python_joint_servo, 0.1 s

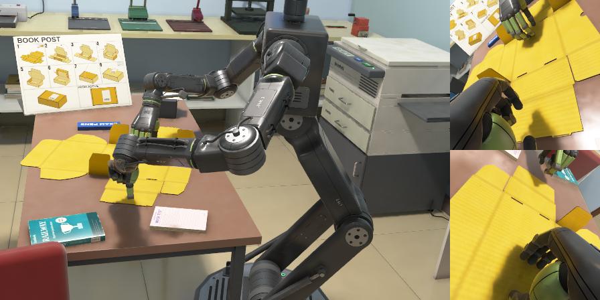R joints 36 24 -47 94 64 -74 -35, 434 -34 27, -5 -1 -100, 18 98 -2, 46, tips 15 17 124, 21 77 125, 4 78 126, -13 78 122, -28 80 110. L joints 32 64 -49 93 108 -53 -67, 433 282 39, 5 -12 -99, -32 94 -13, 25, tips 17 -19 106, 17 -75 107, 6 -43 74, -10 -40 66, -22 -39 59. Torso joints 433. Base. Camera 138 1577 762, 3 -91 -40, -100 -6 8
right.servo_j([0.621, 0.412, -0.817, 1.633, 1.108, -1.283, -0.610])
right.gripper.move(0.046)
right.move_thumb(0.015, 0.017, 0.124)
right.move_index(0.021, 0.077, 0.125)
right.move_middle(0.004, 0.078, 0.126)
right.move_ring(-0.013, 0.078, 0.122)
right.move_little(-0.028, 0.080, 0.110)
left.servo_j([0.566, 1.117, -0.862, 1.614, 1.886, -0.921, -1.172])
left.gripper.move(0.025)
left.move_thumb(0.017, -0.019, 0.106)
left.move_index(0.017, -0.075, 0.107)
left.move_middle(0.006, -0.043, 0.074)
left.move_ring(-0.010, -0.040, 0.066)
left.move_little(-0.022, -0.039, 0.059)
torso.move(0.433)
base.move(0.000, 0.000, 0.000)

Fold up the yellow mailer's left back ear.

right.servo_j([0.586, 0.417, -0.827, 1.639, 1.094, -1.259, -0.615])
right.move_thumb(0.014, 0.016, 0.124)
left.servo_j([0.542, 1.086, -0.878, 1.548, 1.897, -0.910, -1.248])
left.move_thumb(0.016, -0.019, 0.106)
left.move_little(-0.021, -0.039, 0.059)
